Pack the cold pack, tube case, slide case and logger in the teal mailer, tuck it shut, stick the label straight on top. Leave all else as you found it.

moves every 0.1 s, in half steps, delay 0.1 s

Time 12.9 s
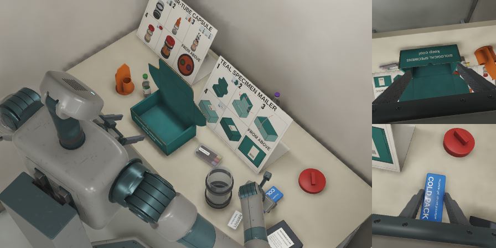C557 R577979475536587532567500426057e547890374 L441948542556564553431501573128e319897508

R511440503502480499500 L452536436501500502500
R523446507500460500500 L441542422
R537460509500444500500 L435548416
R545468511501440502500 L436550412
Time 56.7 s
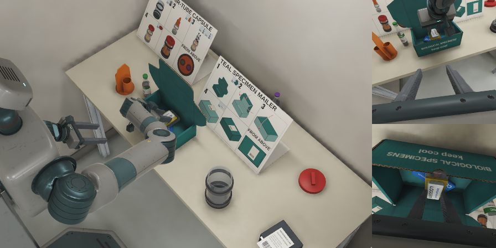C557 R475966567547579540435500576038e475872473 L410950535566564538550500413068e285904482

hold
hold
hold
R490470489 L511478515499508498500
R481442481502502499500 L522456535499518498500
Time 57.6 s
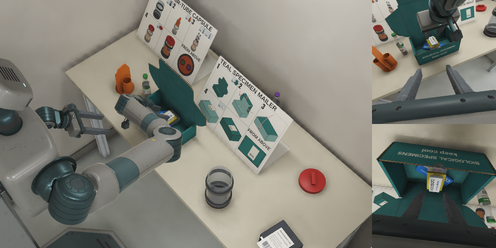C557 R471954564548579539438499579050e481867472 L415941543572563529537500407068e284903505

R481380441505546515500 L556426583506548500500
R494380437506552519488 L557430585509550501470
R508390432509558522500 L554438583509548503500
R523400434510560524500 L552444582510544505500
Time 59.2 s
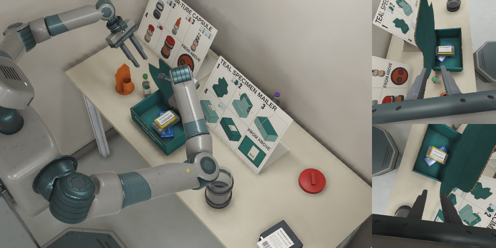C557 R499915538504599515561486578038e507864444 L451918603544584470435507424038e344863586

R568538522506526532500 L519552538506520519500
R552532519503520522500 L513546527504514513500
R532520513502512512500 L507532517505508509500
hold
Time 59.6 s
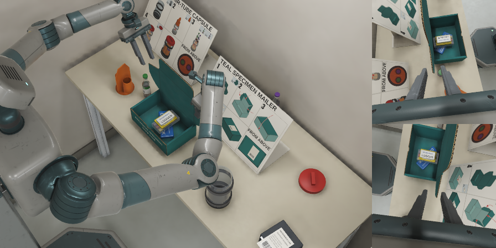C557 R512922542485597519575499566038e506864445 L456926611530589466424500434038e365860586

hold
R499498496502500499500
R499498496
L499498496
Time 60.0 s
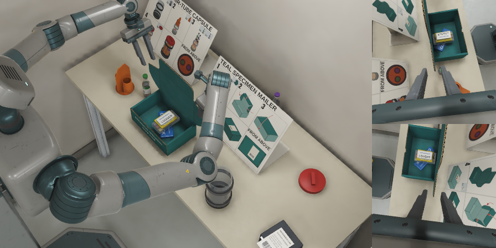C557 R514924543483597520577500564038e505864446 L456929612527590467423500436038e368860585

R498510501 L501510491
R496530506 L508528485
R490550509 L512546477
R490558509 L515552476502498499500
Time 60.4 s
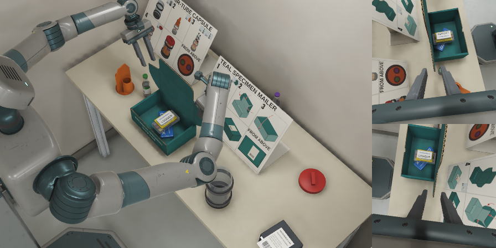C557 R514926543483597520577500564038e504865447 L457931612527591467424500436038e368861584

R490554507 L514548479
R492542507 L512538479
R493528504 L508524485
hold
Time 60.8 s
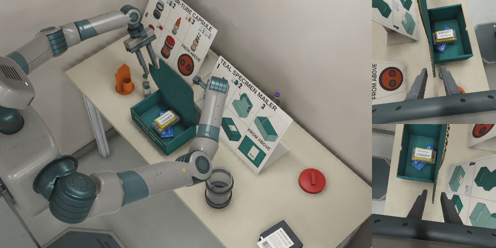C557 R512935545483597520576500564038e501868449 L459939608528591468424500435038e370865582

hold
hold
R499498496502500499462 L499498496500500500462
hold
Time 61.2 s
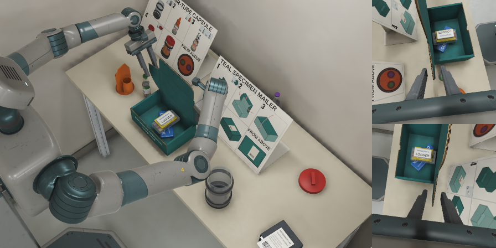C557 R512937546483597520577500564038e500869450 L459941608528591468424500435038e371866581

hold
R501498496500500500500
hold
hold
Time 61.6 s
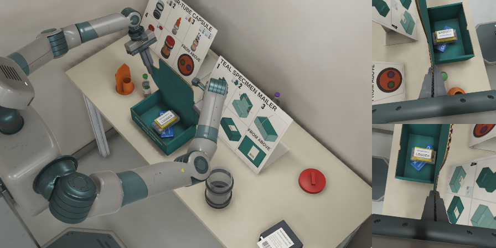C557 R512937546483596520576500565002e500869450 L459941608528591468424500435002e371866581

hold
hold
L501496496
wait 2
R502496493 L504494492500502500500
R505496490 L508494491
R508496487 L510494486
R512496484 L512494484500502500500
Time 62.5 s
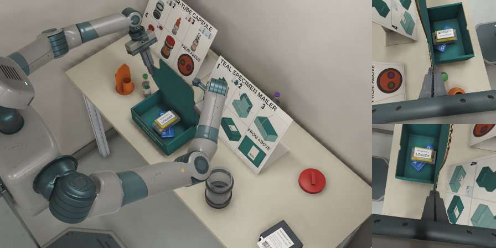C557 R513937545483596520576500564002e500869449 L460941607527591468424500435002e372866581

R511498482 L511496482
R510498484 L509496482
R506498487 L506496486
R505496490 L505496488
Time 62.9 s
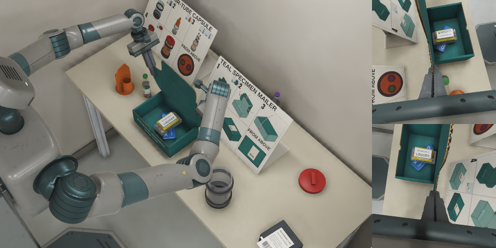C557 R515937543483596520576500564002e501869447 L462941605527591468423500436002e373866580

hold
hold
hold
R494498494500516500500 L495496491500484500500
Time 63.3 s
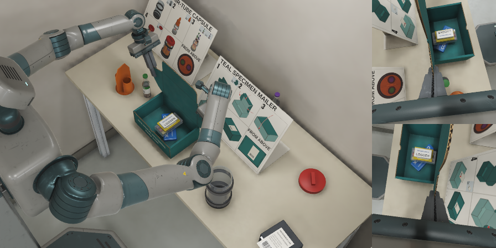C557 R515937542483596520576500564002e502869446 L463941604527591468423500436002e373866580

R489498491500530500500e503508484 L492496488500468500500
R483498487499542498500e503516478 L488496483500458500500
R481496487498546501500 L488494481500456500500
R479498488498546501500 L488496481500454500500
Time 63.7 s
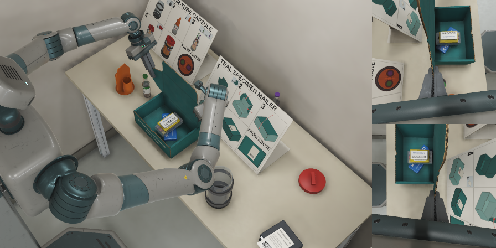C557 R514937541487597523586499550002e503871443 L462941603533591473436500423002e366869581

R480498492498546501500 L489496480500454500500
R480500492498546501500 L491496480500454500500e455512498
R480498492498546501500 L493496477500454500500e461510498
R479498492498546501500 L495496477500454500500
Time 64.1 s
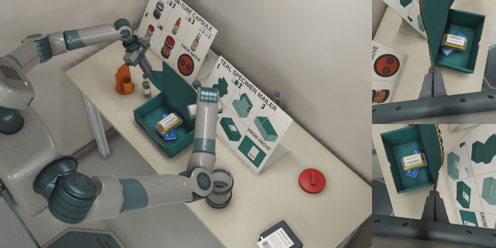C557 R511937540494597525597500525002e502875438 L460941600539591483459500409002e355872581

R479498494498546501500 L495496477500454500500
R478498497498548501500 L495496477500454500500
R479498499500546500500 L497496478500454500500
R479500499500546500500 L499498477500454500500
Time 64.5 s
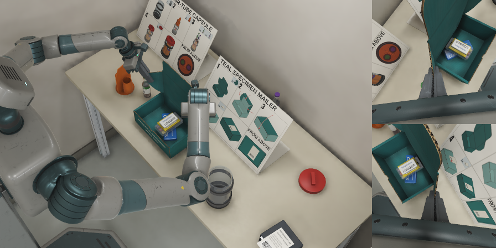C557 R507937540501597526600500497002e499879437 L459941596542591495486500401002e348874580

R479500500500546500500 L501498477500454500500
R479500500500546500500 L501498477499456498500
R479500500499546498500 L501498477501456497500
R480500502501546497500 L500498475501456497500
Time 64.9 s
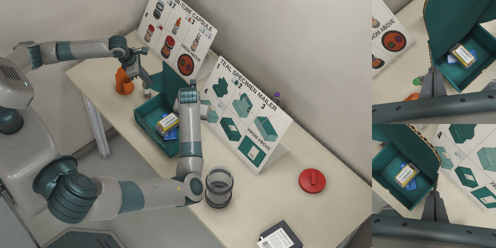C557 R504937540509596525595500469002e495883438 L459941593542591506514500401002e346878577

R477502501503546497500 L502500474503456495500
R477502501506544494500 L502502474504456492500
R475504500510544493500 L502504472507456489500
R475506500513542489500 L500504473508458485500
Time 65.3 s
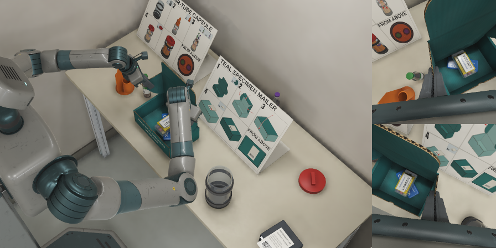C557 R500938541518595524583498445002e490887440 L459942589541589519540501408002e346884573

R473510496517538486500 L498508473511460482500
R473514494520534483500 L494510475513466477500
R474518490525530479500 L491514473516470472500
R474522485528522476500 L488518475521478468500e456550441
